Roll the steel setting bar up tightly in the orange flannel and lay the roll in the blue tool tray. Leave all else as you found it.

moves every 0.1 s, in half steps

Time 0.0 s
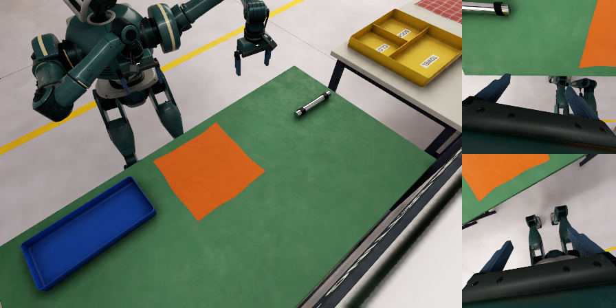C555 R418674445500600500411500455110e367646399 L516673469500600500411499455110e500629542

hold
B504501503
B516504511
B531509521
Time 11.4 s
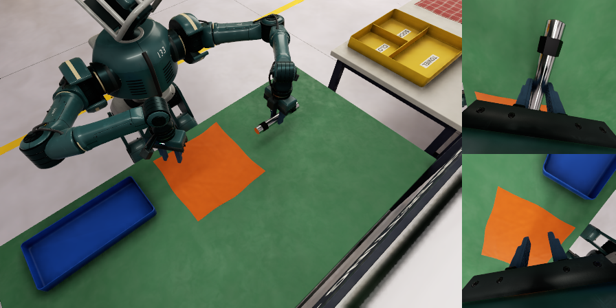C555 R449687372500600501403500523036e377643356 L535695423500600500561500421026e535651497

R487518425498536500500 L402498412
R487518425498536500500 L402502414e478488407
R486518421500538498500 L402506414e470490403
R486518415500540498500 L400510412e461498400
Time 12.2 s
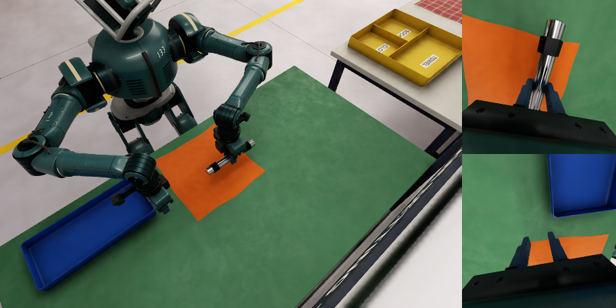C555 R443695336500600501432499573036e371648355 L492703385500600501561501421026e519651455

R494508466498518500500 L446536450e456520446
R497502486 L467526469e470510467
R500498498 L487510487498498498500
hold
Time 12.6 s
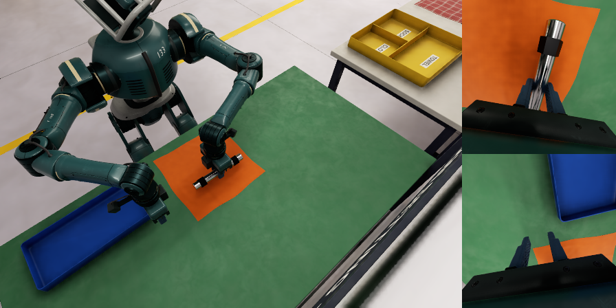C555 R442697332500600500438500579036e372648355 L484710377500600500562500421026e512654447

hold
hold
R500500500 L500494500
hold
L500500500
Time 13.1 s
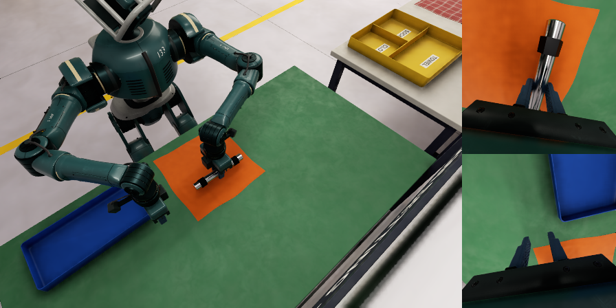C555 R442697331500600500438500578036e372648355 L484710377500600500562500422026e512654447

R498500500500502500500 L500508500500502500500
R496500500 L498518498
R494498500 L498526496500502500500
R494498500 L498526498
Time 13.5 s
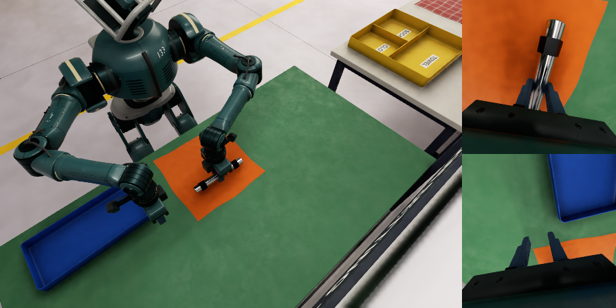C555 R442697331500600500439500579036e371649355 L484716377500600500561500421026e512657446

L498520500
L498512500
R500500500500502500500 L498506500
L500500500
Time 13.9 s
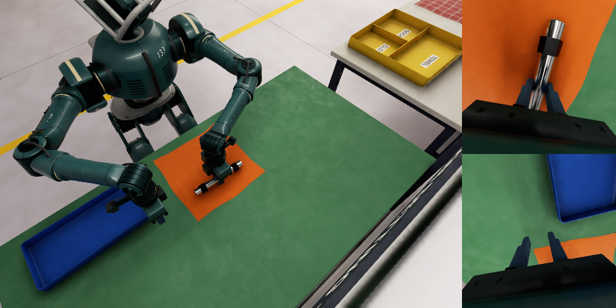C555 R441697331500600500439500580036e371648355 L484720376500600500561500421026e512659446

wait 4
R498498502
hold
hold
hold
L500500500500500500515
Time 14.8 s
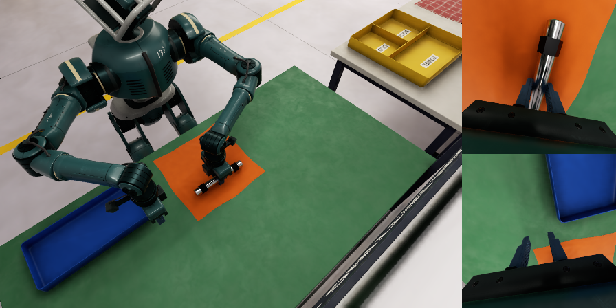C555 R441696331500600500439500580036e371648355 L484720376500600500561500421026e512659446

L500500500500500500509
hold
hold
hold
L500496502
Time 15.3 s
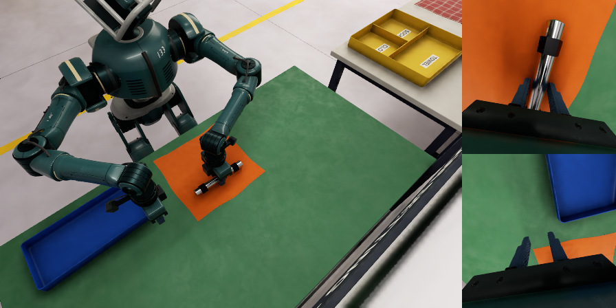C555 R441696331500600500439500580036e371648355 L484719376500600500561500421035e512659446

L500486502
L502470500
L510460502
L524456507
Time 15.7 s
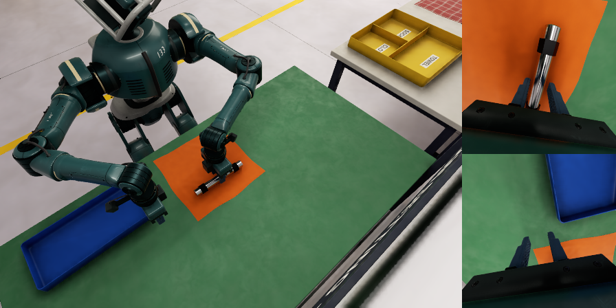C555 R441696331500600500439500580036e371648355 L485714377500600500561500421035e512657446

L545462514
R502500502 L563470521
R510506504 L577478523
R524514507 L583486522
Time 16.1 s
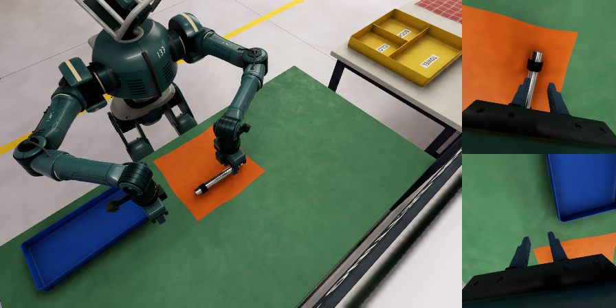C555 R442697332500600500439500580036e372649355 L497707381500600500561500421035e518653453

R543524512 L585494518
R561532517 L589502516
R571536521 L585506514
R569538521 L579508512
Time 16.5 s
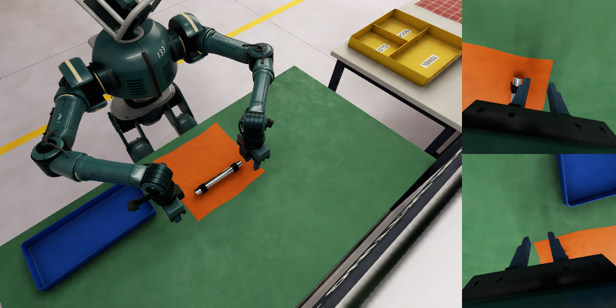C555 R454703335499600500439500580036e383651356 L516707384500600500561500421035e523654459

R557530517500500498500 L564506509
R539522510 L544504506
R522512507 L526502505
hold
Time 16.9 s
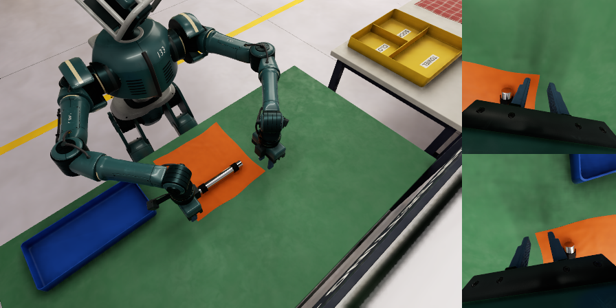C555 R463708338500600500439500580036e391654357 L526708386500600500561500421035e524655461

R502500500
hold
hold
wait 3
L498500500
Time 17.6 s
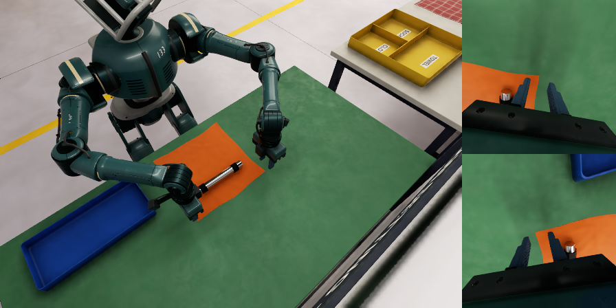C555 R463708338500600500439500580036e391654358 L526708386500600500561499421035e524655461

hold
hold
hold
R504508502 L496508498
R508516506 L492516498
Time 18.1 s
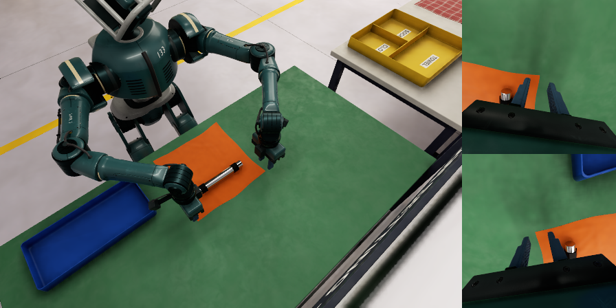C555 R464710338500600500439500579036e392654358 L526709386500600500561499421035e524655461

R513528511 L486528499
R517536515 L482536499
R519540515 L482540497
R515540511 L486540497
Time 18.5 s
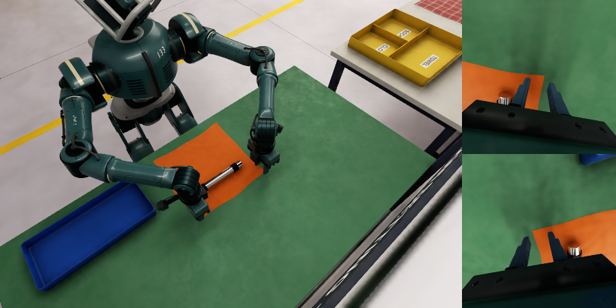C555 R467717341500600500439500579036e395657358 L522717385500600500561499421035e524658461

R508534506 L490534500
R504526504 L496524500
R502516502 L500518500
R500510500 L500512500
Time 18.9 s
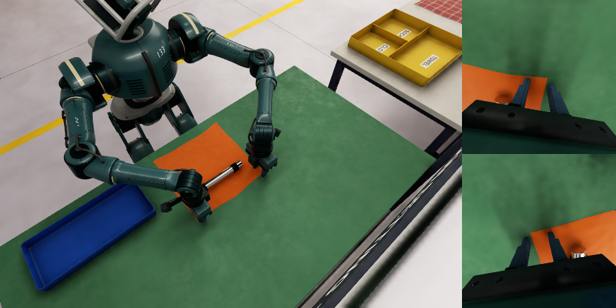C555 R468722342500600500439500579036e396660359 L521721385500600500561499421035e524661460

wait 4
R502502498
hold
R502502498
hold
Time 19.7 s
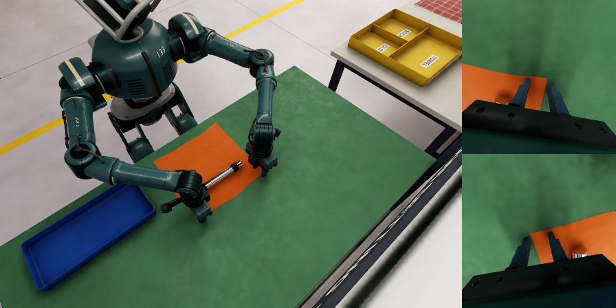C555 R468722342500600500439500579036e396661359 L521721385500600500561500421035e524661460

hold
R502506498
R502508498
R500510500
R500512500
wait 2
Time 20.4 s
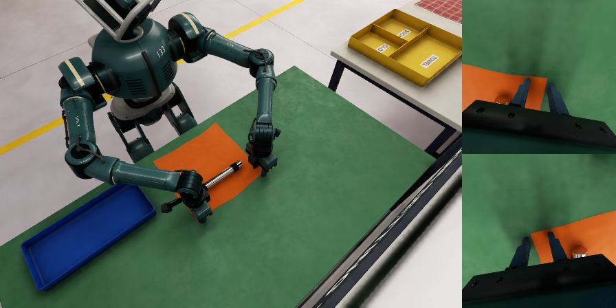C555 R468723342500600500439500579036e396661359 L521721385500600500561499421035e524661460

R494510508500500500464 L494510508500500500465
R487506515 L487506517
R487506515 L487506517
R490506510 L492506510
